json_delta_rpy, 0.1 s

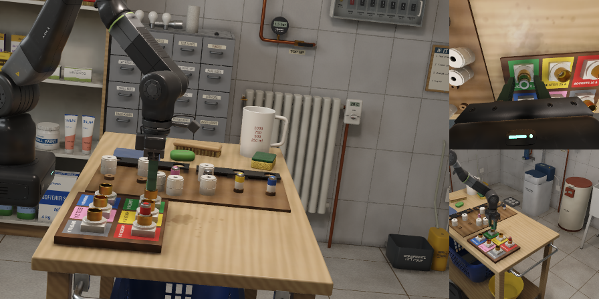R 458 -272 930, 0 0 -100, 1 -100 0, 40. Base. Camera 502 -1957 1447, 7 97 -24, 99 -4 10

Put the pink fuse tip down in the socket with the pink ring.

{"arm": {"position": {"x": -0.1, "y": 0.1, "z": 6.2}}}
